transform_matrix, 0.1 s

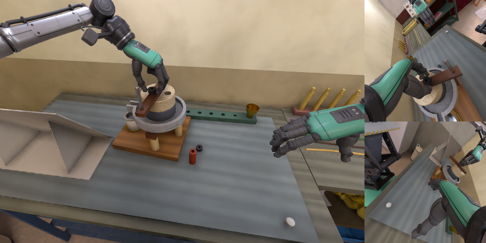R 384 -244 216, -1 0 -100, -1 100 0, 96, tips 15 -27 114, 21 120 115, 4 120 116, -13 121 113, -28 117 92. L 549 170 266, 0 1 -100, -1 100 1, 28, tips 15 -25 125, 23 -69 126, 7 -68 125, -10 -43 56, -22 -41 51. Base. Head 8 38. Camera 125 12 539, 72 11 -68, 14 -99 -1
right matrix: -1.000 -0.007 -0.005 0.384 -0.007 1.000 0.001 -0.244 0.005 0.001 -1.000 0.216; gripper: 0.096; thumb: 0.015 -0.027 0.114; index: 0.021 0.120 0.115; middle: 0.004 0.120 0.116; ring: -0.013 0.121 0.113; little: -0.028 0.117 0.092
left matrix: -1.000 -0.010 -0.003 0.549 -0.010 1.000 0.007 0.170 0.003 0.007 -1.000 0.266; gripper: 0.028; thumb: 0.015 -0.025 0.125; index: 0.023 -0.069 0.126; middle: 0.007 -0.068 0.125; ring: -0.010 -0.043 0.056; little: -0.022 -0.041 0.051
base: 0.000 0.000 0.000
head: 0.139 0.664

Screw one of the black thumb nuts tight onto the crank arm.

right matrix: -1.000 -0.006 -0.005 0.383 -0.006 1.000 0.000 -0.244 0.005 0.000 -1.000 0.216; thumb: 0.015 -0.028 0.114; middle: 0.004 0.121 0.116; little: -0.029 0.118 0.092
left matrix: -0.893 -0.451 0.003 0.549 -0.451 0.893 0.008 0.170 -0.007 0.006 -1.000 0.267; gripper: 0.030; thumb: 0.015 -0.024 0.125; index: 0.023 -0.070 0.126; middle: 0.007 -0.069 0.125; ring: -0.010 -0.042 0.058; little: -0.021 -0.039 0.054
head: 0.136 0.662
